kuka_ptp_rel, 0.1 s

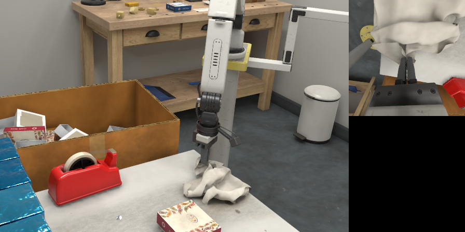R joints 0 55 108 -2 16 -69, 519 0 811, 3 -1 -100, 95 -32 3, 2. Camera 1634 125 1497, -88 -18 -44, -22 97 5

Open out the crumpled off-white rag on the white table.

PTP_REL {A1 0.41, A2 -3.53, A3 -0.15, A4 0.51, A5 4.07, A6 -1.74}
GRIP(0.5)
